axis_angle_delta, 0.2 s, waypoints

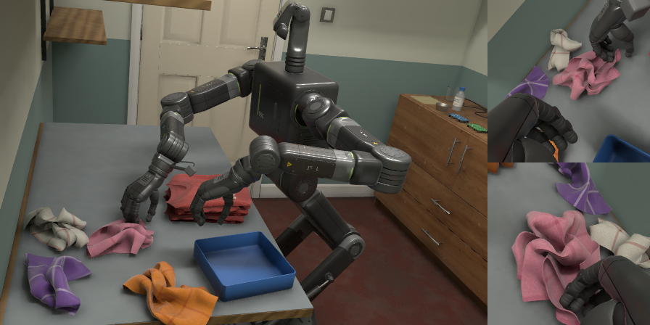R 532 168 17, 0 0 -100, 93 38 1, 28, tips 15 25 124, 21 68 125, 4 68 126, -12 69 122, -28 71 109. L 426 395 142, 0 0 -100, -87 50 1, 28, tips 15 -25 124, 21 -68 125, 4 -68 125, -13 -69 121, -28 -71 109. Base. Camera 903 1395 784, -44 -81 -40, -90 42 13

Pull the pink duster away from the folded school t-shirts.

right position: 0.0 0.0 -0.2; rotation: -0.62 0.78 -0.10 0.3; gripper: 2.2; thumb: 0.0 0.5 0.0; index: 0.0 -0.5 0.0; middle: 0.0 -0.6 -0.1; ring: 0.0 -0.5 0.0; little: 0.0 -0.5 0.0
left position: 0.0 0.0 0.0; gripper: 2.7; thumb: 0.0 0.0 0.0; index: 0.0 0.0 0.0; middle: 0.0 0.0 0.0; ring: 0.0 0.0 0.0; little: 0.0 0.0 0.0
base: 0.0 0.0 0.0
